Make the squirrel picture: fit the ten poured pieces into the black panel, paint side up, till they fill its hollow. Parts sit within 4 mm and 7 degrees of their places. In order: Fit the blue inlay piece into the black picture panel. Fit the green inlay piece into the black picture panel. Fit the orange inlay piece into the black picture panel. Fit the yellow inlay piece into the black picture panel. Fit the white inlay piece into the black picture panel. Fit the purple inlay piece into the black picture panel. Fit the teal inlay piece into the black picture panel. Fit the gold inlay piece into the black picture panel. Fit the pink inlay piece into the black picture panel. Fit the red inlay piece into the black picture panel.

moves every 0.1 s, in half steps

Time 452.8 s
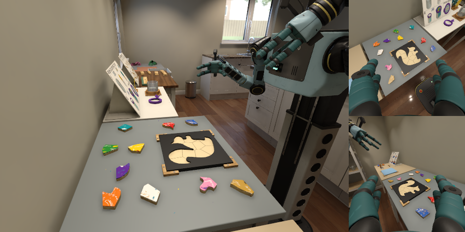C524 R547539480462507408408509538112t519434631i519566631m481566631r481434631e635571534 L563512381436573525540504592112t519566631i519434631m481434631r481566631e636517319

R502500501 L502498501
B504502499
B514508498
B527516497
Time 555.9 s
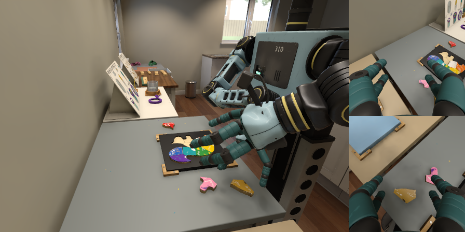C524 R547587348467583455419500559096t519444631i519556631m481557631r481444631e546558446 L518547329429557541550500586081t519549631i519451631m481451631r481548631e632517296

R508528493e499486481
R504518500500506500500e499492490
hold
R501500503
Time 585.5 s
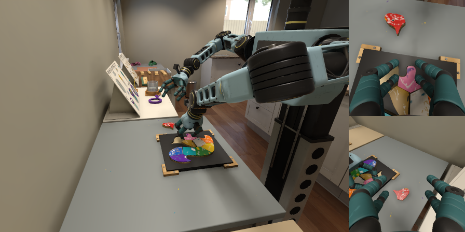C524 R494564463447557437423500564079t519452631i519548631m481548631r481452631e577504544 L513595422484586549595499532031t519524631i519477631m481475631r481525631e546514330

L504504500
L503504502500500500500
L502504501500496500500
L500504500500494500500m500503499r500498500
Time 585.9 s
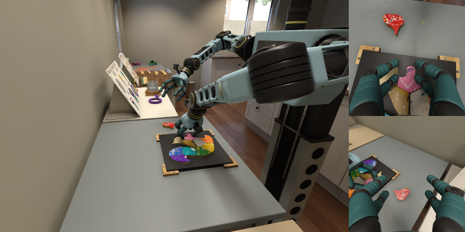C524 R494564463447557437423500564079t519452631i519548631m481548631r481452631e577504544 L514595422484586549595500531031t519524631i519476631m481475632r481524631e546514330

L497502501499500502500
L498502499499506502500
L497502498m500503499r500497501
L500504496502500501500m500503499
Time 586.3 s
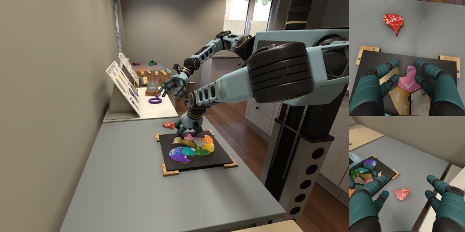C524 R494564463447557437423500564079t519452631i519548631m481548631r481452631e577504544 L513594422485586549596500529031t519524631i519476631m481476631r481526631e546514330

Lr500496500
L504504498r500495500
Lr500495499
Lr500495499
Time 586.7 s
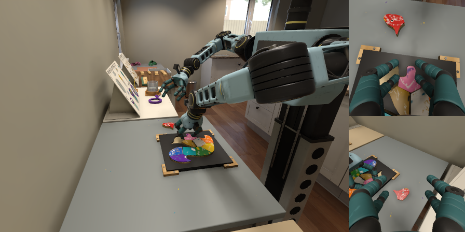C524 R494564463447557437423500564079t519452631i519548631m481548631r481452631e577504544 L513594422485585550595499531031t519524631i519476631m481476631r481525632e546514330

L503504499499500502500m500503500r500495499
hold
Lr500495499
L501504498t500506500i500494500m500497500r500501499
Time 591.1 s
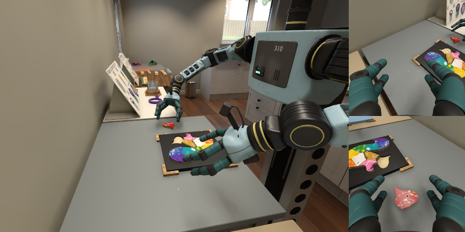C524 R492589451478561424404500528089t519447631i519553631m481553631r481448631e560528537 L515565341429557541550500587080t519548631i519452631m481452631r481548631e625517294

hold
hold
hold
R503510499t500506500i500494500m500495500r500506500
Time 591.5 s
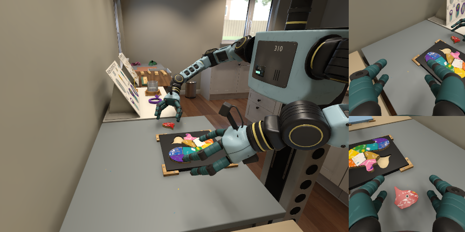C524 R492589451478561424404500528089t519448631i519553631m481553631r481448631e560528537 L515565342429557541550500586080t519548631i519452631m481452631r481548631e625517294

R503522499t500512500i500488500m500489500r500512500
R502532501t500512500i500488500m500489500r500512500
R502534501500498500500t500512500i500488500m500489500r500512500
R502530501t500505500i500490500m500489500r500505500
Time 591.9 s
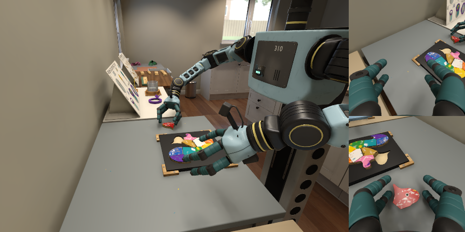C524 R492595451478561424404500527060t519462631i519539631m481540631r481461631e560531536 L515565342429557541550500586080t519548631i519452631m481452631r481548631e625517294

R502522501t500505500i500495500m500496500r500505500
R502512501t500503500i500496500m500495500r500505500
Rt500504499i500495499m500495499r500506499 L503498499
Rt500509499i500486498m500486498r500515498
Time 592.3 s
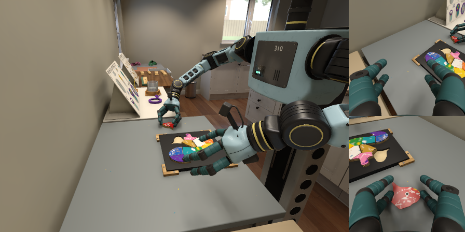C524 R492597451479561424404500527049t519467631i519533631m481536631r481464631e559533536 L515565342429557541550500586080t519548631i519452631m481452631r481548631e625517294

Rt500514497i500478495m500477495r500523495
Rt500498501i500503501m500498500r500502500
Rm500498500r500502500
hold
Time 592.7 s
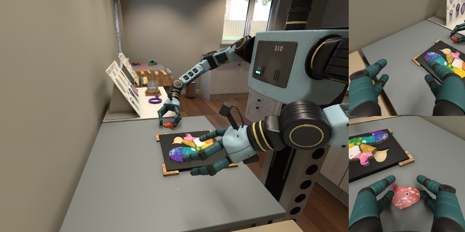C524 R492597451479561424404500527045t519468631i519530631m481536631r481464631e559532536 L515565342429557541550500586080t519548631i519452631m481452631r481548631e625517294

Rt500497500m500496500r500504500
hold
R502498501t500498500i500503500m500497500r500503500
R502484501
R500468500500502500500r500504500
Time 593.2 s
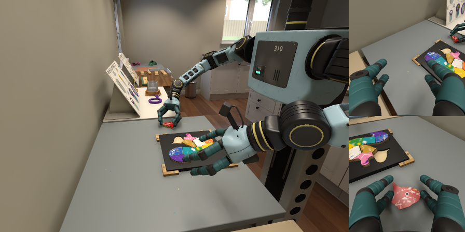C524 R492596451479561424404500527053t519465631i519534631m481536631r481464631e559532536 L515565342429557541550500586080t519548631i519452631m481452631r481548631e625517294

R502446497500506500500m500496500
R504434489500512500500m500496499
R508444477500526500500r500504500
R513464466500538500500m500495499
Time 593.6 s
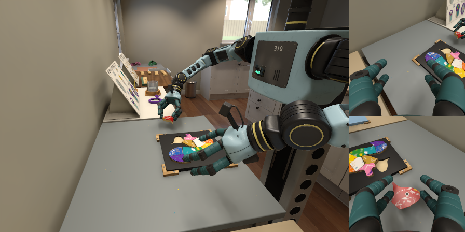C524 R492587449471562427407500537053t519465631i519535631m481536631r481464631e561527538 L515565342429557541550500586080t519548631i519452631m481452631r481548631e625517294

R517482459500544500500r500505500
R519490455499546502500
R518494453497546501500
R515496453497548501500r500505499
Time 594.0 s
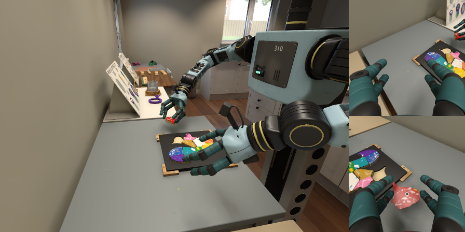C524 R495585442453562437420500560054t519465631i519535631m481536631r481464632e561528538 L515565342429557541550500586080t519548631i519452631m481452631r481548631e625517294

R514496455497550501500m500495500
R513496457499552502500r500506499e487578463
R513496457499554502500e485588450
R513496457501552503500e482594434
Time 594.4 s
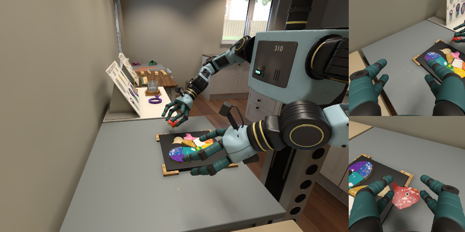C524 R496585434437562453441500581054t519465631i519535631m481536631r481464631e559540532 L515565342429557541550500587080t519548631i519452631m481452631r481548631e625517294

R513498457501552503500e483600421
R515500458502552501500m500494500e484600408
R516500456500552500500e491600396
R518500457500552500500e506600381
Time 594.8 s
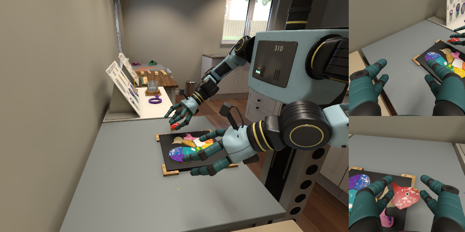C524 R498584427425561474467500595054t519465631i519535631m481536631r481464631e556557518 L515565341429557541550500587080t519548631i519452631m481452631r481548631e625516294

R519502455500550500500e526600367
R518504457502550501500m500493499r500506499e541592360
R518510460503548499500e547574366
R515516465503542499500e546554379
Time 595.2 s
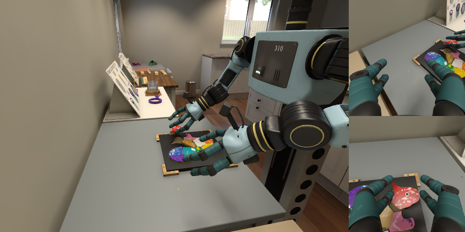C524 R500585420421561496496500600054t519465631i519535631m481535631r481464631e561573496 L515565341429557541550500587080t519548631i519452631m481452631r481548631e625517294

R513526473501532498500r500507500e547536410
R510534483501520498500e547526439
R508528493500510500500e535514467
R504516500
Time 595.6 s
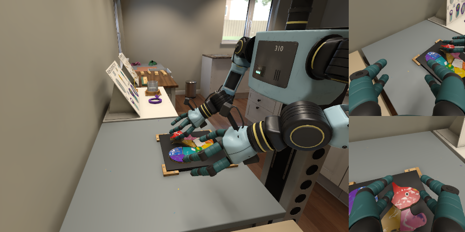C524 R502590417421561506508500600054t519465631i519535631m481535631r481464631e569578483 L515565341429557541550500586080t519548631i519452631m481452631r481548631e625517294

Rr500508499
R501500503500500500500
R502500501
Rm500493499r500508499
hold
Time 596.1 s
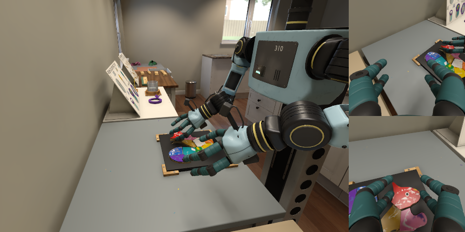C524 R502590417421561506508500600054t519465631i519535631m481535631r481465631e570578483 L515565341429557541550500586080t519548631i519452631m481452631r481548631e625517294

hold
Rr500508499
R501504503500498500500
R501508505500496500500
R502510504
R503510502m500492499e512502503
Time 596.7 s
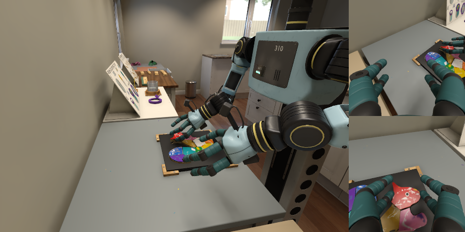C524 R502591417421561505507500600054t519465631i519535631m481536631r481465631e570578484 L515565341429557541550500586080t519548631i519452631m481452631r481548631e625517294

R504508500e515504495
Rr500509499
hold
hold
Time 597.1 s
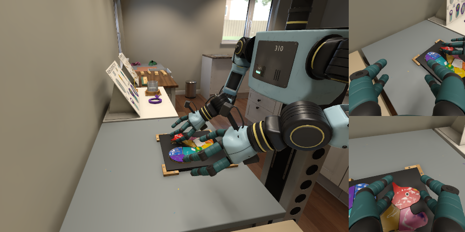C524 R502593417421561505506500600054t519465631i519535631m481536631r481465631e572578483 L515565341429557541550500586080t519548631i519452631m481452631r481548631e625517294

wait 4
Rm500491499
R501500503
R501504503500498500500
R501508503
R502508504
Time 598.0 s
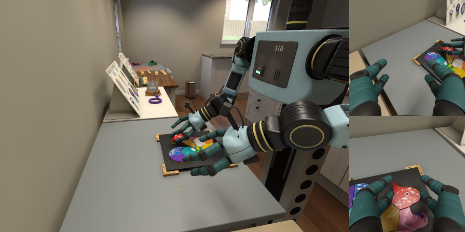C524 R502593417421561505506500600054t519465631i519535631m481535631r481465631e572578484 L515565341429557541550500586080t519548631i519452631m481452631r481548631e625517294

hold
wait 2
R502500501
Rr500510499
Rt500494500i500506500m500497499r500503499
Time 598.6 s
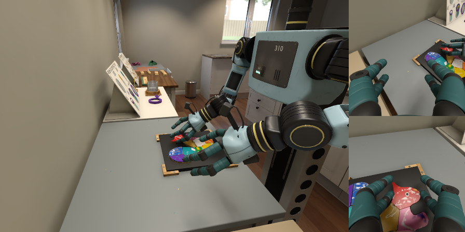C524 R502594417421561505505500600054t519465631i519535631m481536631r481465631e572578484 L515565341429557541550500586080t519548631i519452631m481452631r481548631e625517294

R501498503m500498500r500502500
Rm500499500r500501500
Rm500500499r500500499
Rr500499500
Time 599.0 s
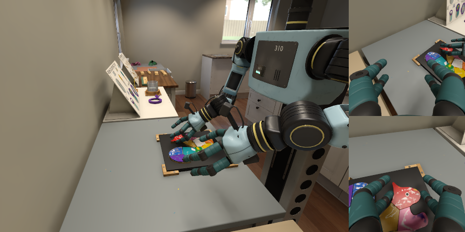C524 R502594417421561504505500600065t519459631i519541631m481537631r481463631e572578484 L515565341429557541550500586080t519548631i519452631m481452631r481548631e625517294

Rm500501500r500499500
Rm500502500r500498500
Rm500503501r500497500
Rm500503501
hold
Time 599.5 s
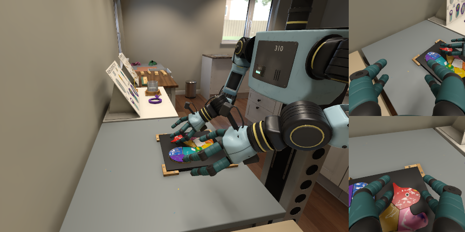C524 R502594417421561505505500600065t519459631i519541631m481540631r481460631e572578484 L515565341429557541550500586080t519548631i519452631m481452631r481548631e625517294

Rr500498500
Rm500501500
R502488501t500489500i500511500m500511500r500489500
R502468501t500488500i500512500m500512500r500487500
R501446503r500490500
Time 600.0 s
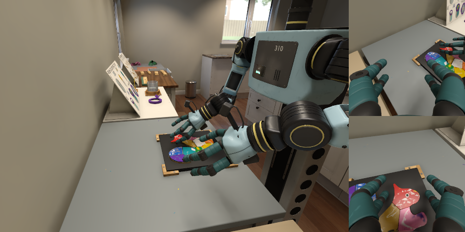C524 R502591417421561504505500600084t519449631i519550632m481550632r481450631e572578483 L515565341429557541550500586080t519548631i519452631m481452631r481548631e625517294

R501426503e497502473
R492416509499496502500e500502477
R476412525499484502500
R459424543499472502500
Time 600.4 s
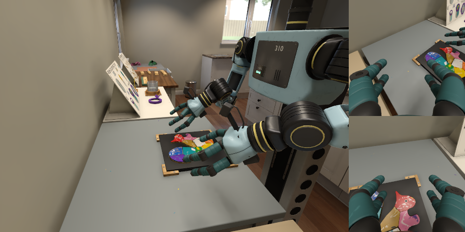C524 R500577419421561500500500600088t519447631i519552631m481552631r481448631e571579480 L515565341429557541550500586080t519548631i519452631m481452631r481548631e625517294

R446446559501464503500
R442468568501458503500
R447478571500456504500
R458482573498456503500e500458620
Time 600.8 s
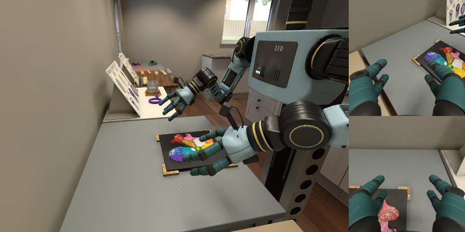C524 R490571430423560481475500597089t519447631i519553631m481552631r481447631e568575495 L515565341429557541550500586080t519548631i519452631m481452631r481548631e625517294

R471484575498456503500e506448626
R482484580498456503500
R494484582498456503500
R506484586499456502500
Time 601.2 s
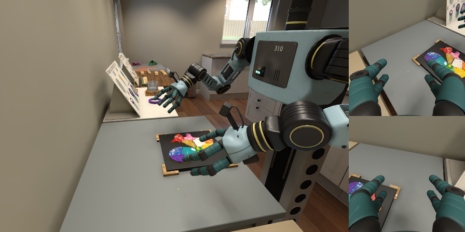C524 R487569443429559460451500587089t519447631i519553631m481552631r481447631e571565517 L515565341429557541550500586080t519548631i519452631m481452631r481548631e625517294

R516486588499456502500
R526486584497456501500
R530486577497460501500
R529484565497466501500
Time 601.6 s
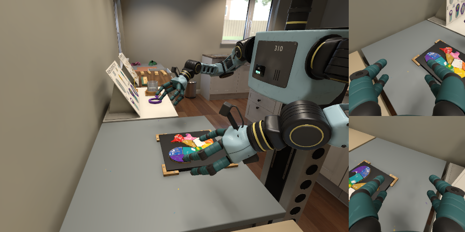C524 R491566456441558443431500572089t519447631i519553631m481552631r481447631e580546536 L515565342429557541550500586080t519548631i519452631m481452631r481548631e625517294

R525486553499474502500
R519490539499482502500
hold
hold
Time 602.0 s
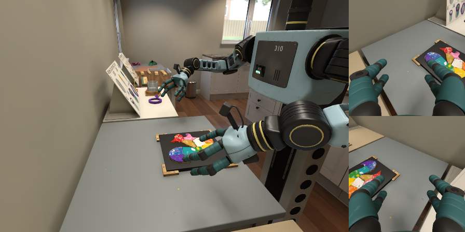C524 R494564462447556437423500564089t519447631i519553631m481552631r481447631e587541539 L515565342429557541550500586080t519548631i519452631m481452631r481548631e624517294

R502502504
hold
hold
hold
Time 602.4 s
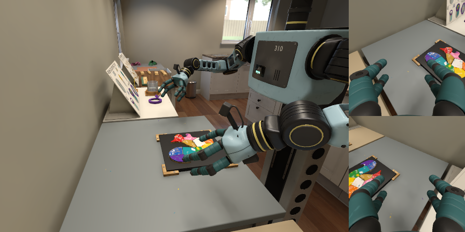C524 R494564462447557437424500564089t519447631i519553631m481552631r481447631e587541538 L515565342429557541550500586080t519548631i519452631m481452631r481548631e624517294

hold
hold
hold
hold
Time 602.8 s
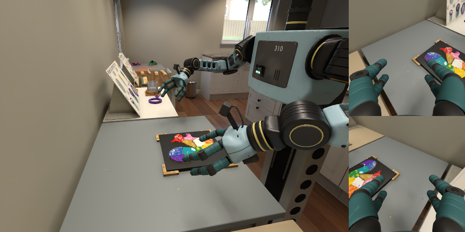C524 R494564462447557437424500564089t519447631i519553631m481552631r481447631e587541538 L515565342429557541550500586080t519548631i519452631m481452631r481548631e624517294

done
